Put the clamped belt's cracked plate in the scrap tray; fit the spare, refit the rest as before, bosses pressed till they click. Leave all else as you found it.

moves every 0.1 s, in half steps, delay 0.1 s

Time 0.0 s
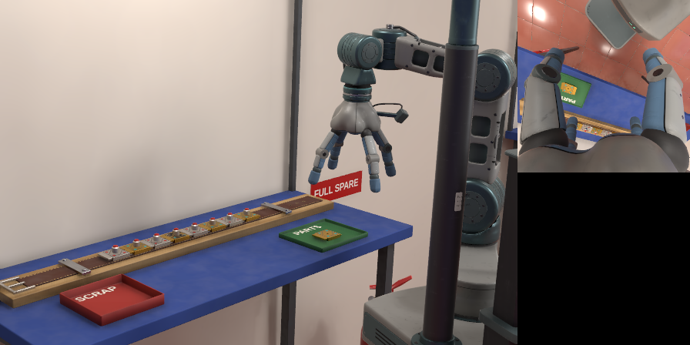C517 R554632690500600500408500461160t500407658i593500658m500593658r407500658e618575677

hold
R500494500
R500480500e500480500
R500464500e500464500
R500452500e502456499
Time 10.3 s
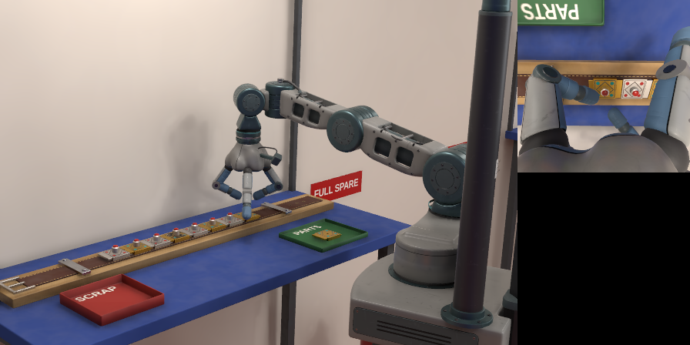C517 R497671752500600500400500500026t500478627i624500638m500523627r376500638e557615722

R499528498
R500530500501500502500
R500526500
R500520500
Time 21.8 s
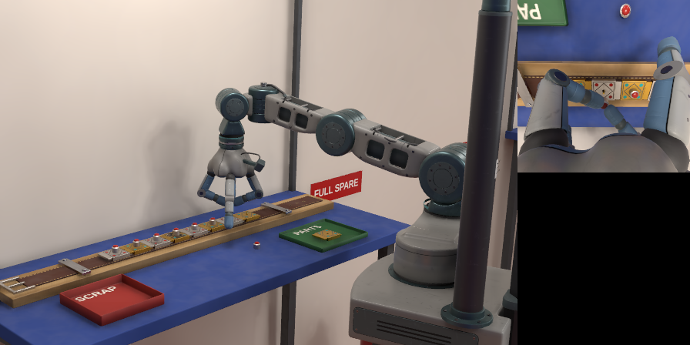C517 R487671742500600500400500500008t500487627i613500646m500514627r386500646e550616717

Ri510500491r490500491
hold
R500498500i503500497
hold
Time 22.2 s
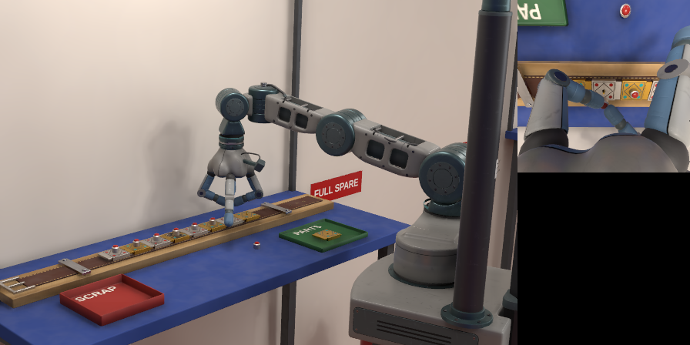C517 R487671742500600500400500500008t500487627i625500637m500514627r375500637e550616717

hold
hold
R502494493500504500500
R506490484500506500500
R512490468500510500500
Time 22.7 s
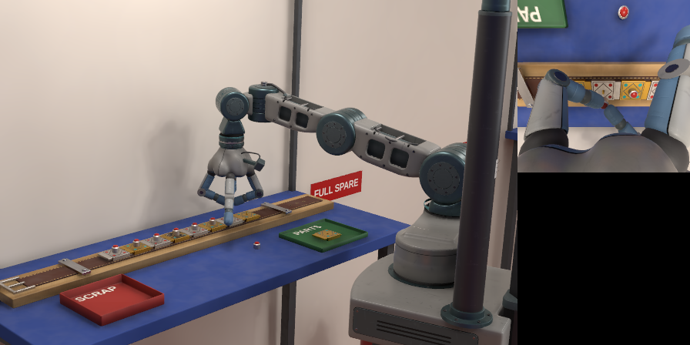C517 R488670741500600500400500501008t500487627i626500636m500514627r375500636e551615717

R515492450500516500500
R522496430500522500500
R527500411498526501500
R529510405498528501500
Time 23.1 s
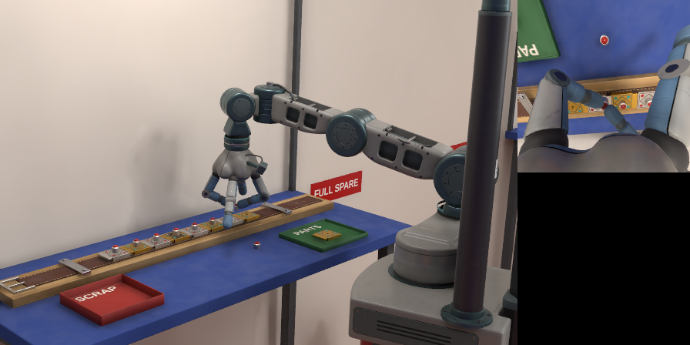C517 R491669729500600501401499514008t500487627i626500636m500514627r375500636e555614710

R530520406498530499500
R524542423499528498500
R517558443499524498500
R510556468498518501500
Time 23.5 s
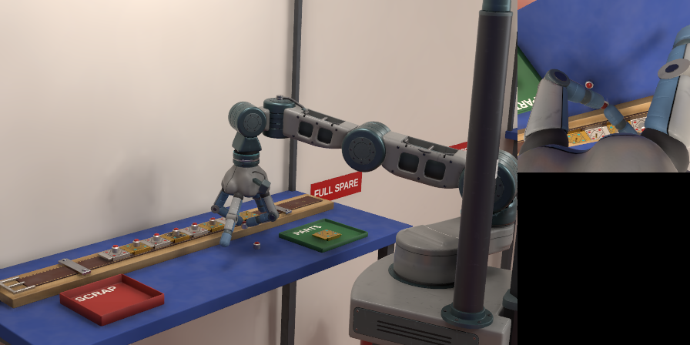C517 R497675711500600501406499535008t500487627i626500636m500514627r375500636e562618696

R504544486498514501500
R503532495
R500524500
R500516500
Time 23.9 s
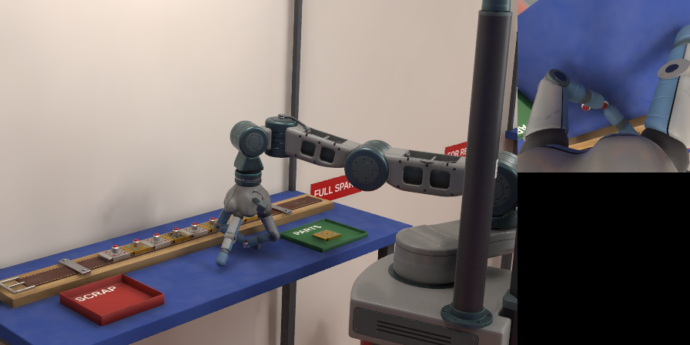C517 R498684708500600501409500542008t500487627i626500636m500514627r375500636e564628692

R501510502
hold
R500502500
hold
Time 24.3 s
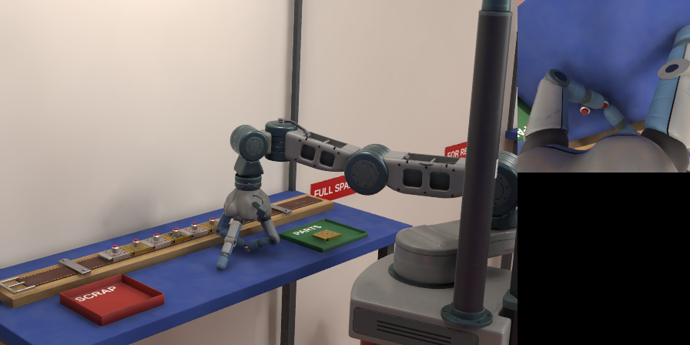C517 R498686708500600500409500542008t500487627i626500636m500514627r375500636e564630693

hold
Rt500509492i501500499m500486486
R500502500t500503497m500495495
Rt500499500i500500501m500501500
R500498500t500497500m500504500
R500490500t500494500m500506500
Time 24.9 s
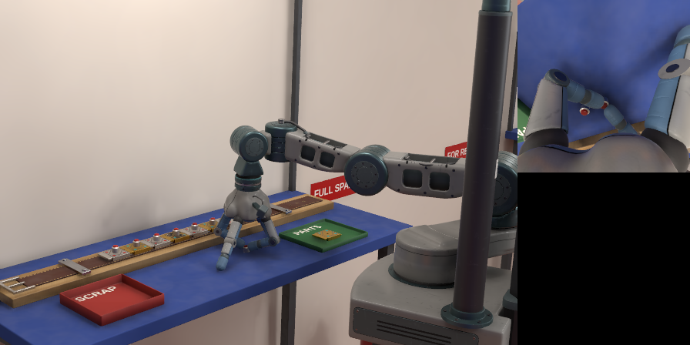C517 R498686708500600500409500542008t500487627i627500635m500514627r374500636e564630693

R501478502t500491500i499500501m500508500r501500501
R497466503500494500500i499500501
R492456508500486500500i498500502
R476452527500478500500r501500501
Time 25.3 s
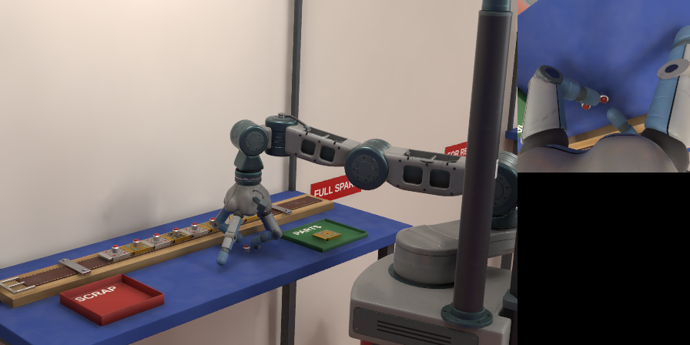C517 R498682708500600500409499541024t500479627i626500636m500521627r375500637e564626693

R460454549500474500500
R444470566500470500500
R437486572500468500500
R438496569500470500500
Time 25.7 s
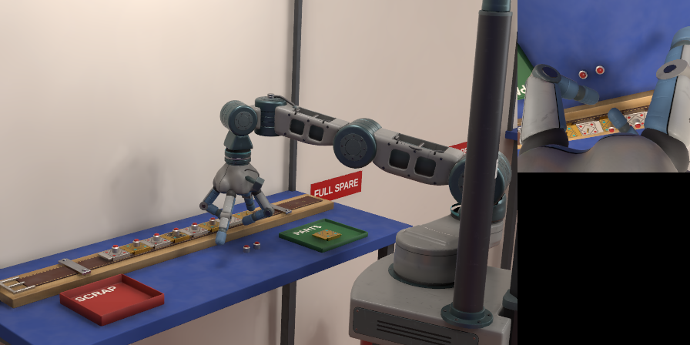C517 R490673717500600500403500523026t500477627i624500638m500523627r376500637e556617702

R444504561502472499500
R460512544502478501500
R475520530502486501500
R490524515
